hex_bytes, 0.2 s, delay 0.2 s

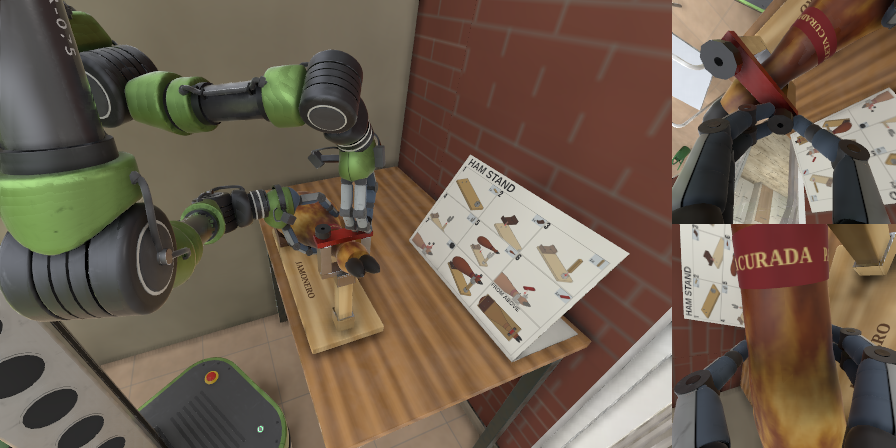R -29 455 572, 78 62 12, -49 72 -50, 78, tips 0 -43 145, 12 49 146, -12 55 146. L 50 340 456, 13 98 -13, 39 7 92, 18, tips 0 17 143, 12 -18 146, -12 -18 146. Base. Camera 646, 0 61 79, 100 0 0

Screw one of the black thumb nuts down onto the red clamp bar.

8008008008008008007EB8008008008008008008008008007FB8097FA8B1845C03FA7800800800800800800800800800800800800
